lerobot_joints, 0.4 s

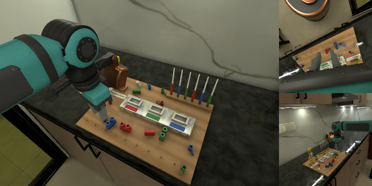R joints 21 -9 102 0 86 9, 534 -180 209, -1 -1 -100, 50 87 -1, 30. Camera 286 -381 587, 66 19 -72, 22 -97 -6
{"j1.pos": 20.6, "j2.pos": -8.7, "j3.pos": 102.4, "j4.pos": -0.4, "j5.pos": 86.3, "j6.pos": 9.1, "grip.pos": 27}

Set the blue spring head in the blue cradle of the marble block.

{"j1.pos": 16.2, "j2.pos": -4.3, "j3.pos": 108.1, "j4.pos": -0.1, "j5.pos": 76.1, "j6.pos": 27.5, "grip.pos": 27}
